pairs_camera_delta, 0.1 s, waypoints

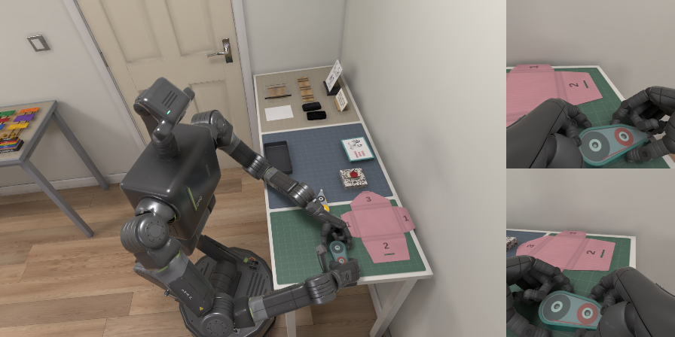R 299 316 1086, 5 3 100, 99 -11 -5, 21, tips 15 22 124, 17 73 125, 6 44 71, -10 40 63, -21 39 57. L 296 277 1125, 11 99 5, -99 10 5, 42, tips 14 -8 125, 15 -86 125, 6 -43 74, -10 -40 66, -22 -39 60. Base. Camera 1056, -11 -67 -73

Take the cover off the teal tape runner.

R: position x=-1 y=+0 z=-1 rotation rx=+0.4 ry=+0.0 rz=+0.2 grip=-14 thumb thumb_x=+4 thumb_y=+40 thumb_z=-17 index index_x=+4 index_y=-41 index_z=-18 middle middle_x=+0 middle_y=+0 middle_z=-2 ring ring_x=+0 ring_y=+0 ring_z=-2 little little_x=+1 little_y=+1 little_z=-2 | L: position x=-1 y=+0 z=+1 rotation rx=+0.0 ry=+0.1 rz=-0.1 grip=-1 thumb thumb_x=+0 thumb_y=+0 thumb_z=+0 index index_x=+0 index_y=+1 index_z=+0 middle middle_x=+0 middle_y=-1 middle_z=+0 ring ring_x=+0 ring_y=+0 ring_z=+0 little little_x=+0 little_y=+0 little_z=+0 | base forward=+0 left=+0 turn_left=+0.0
